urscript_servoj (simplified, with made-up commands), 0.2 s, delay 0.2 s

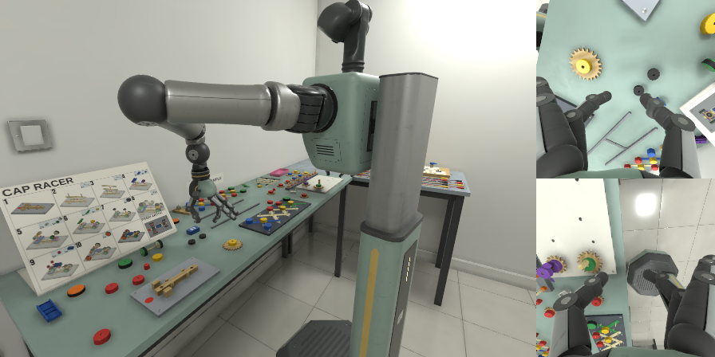R joints 115 90 -122 125 -83 -4 -68, 348 -445 112, 1 0 -100, -98 -20 -1, 51, tips 0 -35 145, 23 100 131, 0 33 147, -23 102 129. L joints 104 73 -119 126 -75 -3 4, 379 347 94, -2 -4 -100, 74 67 -4, 41, tips 0 30 145, 23 -102 129, 0 -28 147, -23 -101 130. Torso joints 745. Base. Camera -343 751 460, 69 -67 -27, -70 -71 -1
right: servoj([2.0028, 1.5748, -2.1307, 2.1745, -1.4567, -0.0756, -1.1813])
right: rq_move(153)
right: set_thumb([0.000, -0.035, 0.145])
right: set_index([0.023, 0.100, 0.131])
right: set_middle([0.000, 0.033, 0.147])
right: set_ring([-0.023, 0.102, 0.129])
left: servoj([1.8214, 1.2659, -2.0694, 2.2010, -1.3029, -0.0508, 0.0709])
left: rq_move(172)
left: set_thumb([0.000, 0.030, 0.145])
left: set_index([0.023, -0.102, 0.129])
left: set_middle([0.000, -0.028, 0.147])
left: set_ring([-0.023, -0.101, 0.130])
set_torso([0.745])
set_base([0.000, 0.000, 0.0000])

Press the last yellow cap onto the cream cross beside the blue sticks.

right: servoj([2.0023, 1.5731, -2.1310, 2.1740, -1.4562, -0.0759, -1.1805])
right: rq_move(151)
right: set_index([0.023, 0.103, 0.129])
right: set_middle([0.000, 0.033, 0.146])
right: set_ring([-0.023, 0.102, 0.130])
left: servoj([1.8076, 1.4439, -2.0332, 1.9147, -1.3453, -0.0104, -0.1126])
left: rq_move(171)
left: set_thumb([0.000, 0.031, 0.145])
left: set_index([0.023, -0.102, 0.130])
left: set_middle([0.000, -0.029, 0.147])
left: set_ring([-0.023, -0.102, 0.129])
set_base([0.000, 0.000, -0.0003])
